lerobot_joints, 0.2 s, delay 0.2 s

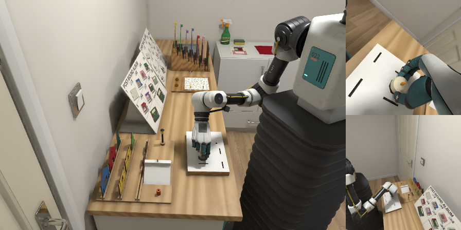R joints -12 19 121 49 -85 -53, 318 -199 54, 1 0 -100, 40 92 0, 31, tips 15 24 124, 24 69 125, 6 69 125, -10 42 56, -22 41 51. Torso joints 457. Base. Camera 748 494 810, -31 -76 -57, -92 38 0
{"j1.pos": -11.6, "j2.pos": 19.0, "j3.pos": 120.6, "j4.pos": 49.5, "j5.pos": -85.2, "j6.pos": -53.2, "grip.pos": 32, "thumb_x.pos": 15.1, "thumb_y.pos": 23.6, "thumb_z.pos": 124.4, "index_x.pos": 23.6, "index_y.pos": 69.2, "index_z.pos": 125.5, "middle_x.pos": 6.4, "middle_y.pos": 69.3, "middle_z.pos": 124.9, "ring_x.pos": -10.4, "ring_y.pos": 41.9, "ring_z.pos": 56.4, "little_x.pos": -21.9, "little_y.pos": 41.3, "little_z.pos": 51.3, "t1.pos": 456.6, "forward.pos": 0.0, "left.pos": 0.0, "turn_left.pos": 0.0}

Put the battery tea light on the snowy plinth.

{"j1.pos": -11.1, "j2.pos": 18.9, "j3.pos": 120.0, "j4.pos": 49.5, "j5.pos": -85.3, "j6.pos": -53.4, "grip.pos": 17, "thumb_x.pos": 16.2, "thumb_y.pos": 35.6, "thumb_z.pos": 121.5, "index_x.pos": 22.6, "index_y.pos": 61.7, "index_z.pos": 123.9, "middle_x.pos": 6.3, "middle_y.pos": 64.8, "middle_z.pos": 123.3, "ring_x.pos": -10.3, "ring_y.pos": 43.5, "ring_z.pos": 55.6, "little_x.pos": -21.7, "little_y.pos": 42.0, "little_z.pos": 50.6, "t1.pos": 456.6, "forward.pos": 0.0, "left.pos": 0.1, "turn_left.pos": 0.0}
